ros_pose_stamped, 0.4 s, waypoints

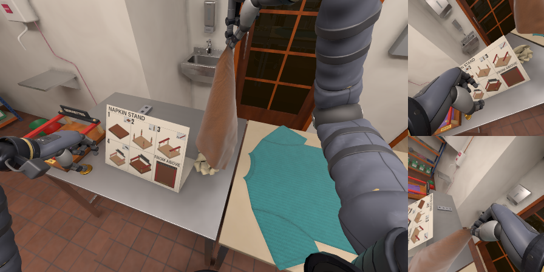R 519 -190 584, 36 12 -93, 88 29 37, 0, tips 14 41 125, 17 52 126, 6 45 62, -10 43 56, -22 42 51. L 489 220 317, 15 -9 -98, -85 49 -17, 20, tips 15 -22 124, 15 -72 126, 6 -43 74, -10 -40 66, -21 -39 59. Base. Head -15 45. Camera 129 -21 696, 68 -18 -71, -26 -97 0
right_pose: {position: {x: 0.5192, y: -0.1900, z: 0.5841}, orientation: {x: 0.574, y: 0.796, z: 0.154, w: 0.112}}
right_gripper: {position: 0.0000}
right_thumb: {thumb_x: 0.0142, thumb_y: 0.0408, thumb_z: 0.1253}
right_index: {index_x: 0.0165, index_y: 0.0517, index_z: 0.1257}
right_middle: {middle_x: 0.0063, middle_y: 0.0449, middle_z: 0.0624}
right_ring: {ring_x: -0.0104, ring_y: 0.0434, ring_z: 0.0557}
right_little: {little_x: -0.0220, little_y: 0.0420, little_z: 0.0508}
left_pose: {position: {x: 0.4889, y: 0.2200, z: 0.3173}, orientation: {x: -0.497, y: 0.863, z: -0.076, w: 0.043}}
left_gripper: {position: 0.0204}
left_thumb: {thumb_x: 0.0147, thumb_y: -0.0221, thumb_z: 0.1242}
left_index: {index_x: 0.0153, index_y: -0.0715, index_z: 0.1255}
left_middle: {middle_x: 0.0065, middle_y: -0.0435, middle_z: 0.0741}
left_ring: {ring_x: -0.0099, ring_y: -0.0400, ring_z: 0.0659}
left_little: {little_x: -0.0213, little_y: -0.0387, little_z: 0.0592}
base: {forward: 0.0000, left: 0.0000, turn_left: 0.000}
head: {pan: -0.262, tilt: 0.784}

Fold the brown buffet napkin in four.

right_pose: {position: {x: 0.5196, y: -0.1907, z: 0.5840}, orientation: {x: 0.574, y: 0.796, z: 0.154, w: 0.112}}
right_thumb: {thumb_x: 0.0156, thumb_y: 0.0553, thumb_z: 0.1205}
right_index: {index_x: 0.0186, index_y: 0.0382, index_z: 0.1208}
right_middle: {middle_x: 0.0063, middle_y: 0.0450, middle_z: 0.0628}
right_ring: {ring_x: -0.0106, ring_y: 0.0437, ring_z: 0.0554}
right_little: {little_x: -0.0213, little_y: 0.0412, little_z: 0.0511}
left_gripper: {position: 0.0202}
left_thumb: {thumb_x: 0.0149, thumb_y: -0.0216, thumb_z: 0.1242}
left_index: {index_x: 0.0152, index_y: -0.0716, index_z: 0.1255}
left_middle: {middle_x: 0.0065, middle_y: -0.0435, middle_z: 0.0740}
left_ring: {ring_x: -0.0099, ring_y: -0.0401, ring_z: 0.0662}
left_little: {little_x: -0.0211, little_y: -0.0388, little_z: 0.0592}
base: {forward: -0.0318, left: 0.0000, turn_left: 0.017}
head: {pan: -0.260, tilt: 0.784}
